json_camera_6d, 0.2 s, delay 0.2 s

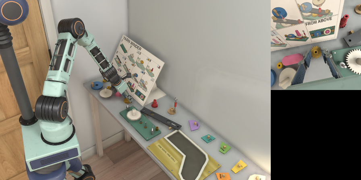R -49 45 1746, 32 51 80, 65 50 -58, 40. Base. Camera 1176, 0 -77 -63
{"arm": {"position": [-0.049, 0.045, 1.746], "rotation": [0.692, -0.702, 0.170, 0.646, 0.496, -0.580], "gripper": 0.040}, "base": [0.000, 0.000, 0.000]}

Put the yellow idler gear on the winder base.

{"arm": {"position": [-0.050, 0.044, 1.746], "rotation": [0.692, -0.702, 0.170, 0.646, 0.496, -0.580], "gripper": 0.009}, "base": [0.000, 0.000, 0.000]}
